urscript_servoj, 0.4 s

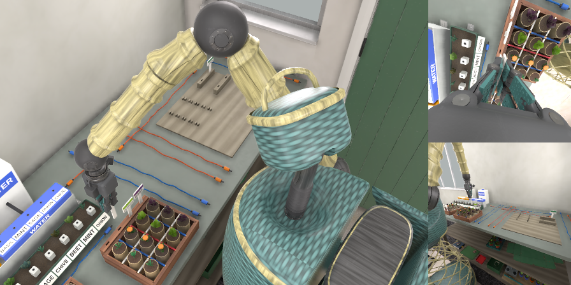R joints 151 -11 39 110 -15 -42 -49, 565 159 1021, -1 0 -100, -99 -15 1, 3. Torso joints 615. Base. Camera -104 493 2060, 41 -53 -75, -78 -62 1
servoj([2.6339, -0.1957, 0.6726, 1.9248, -0.2539, -0.7251, -0.8526])
rq_move(248)
set_torso([0.615])
set_base([0.000, 0.000, 0.0000])

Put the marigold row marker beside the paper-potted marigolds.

servoj([2.6166, -0.2090, 0.6648, 1.9290, -0.2584, -0.6993, -0.8486])
rq_move(255)
set_base([0.000, 0.000, 0.0003])
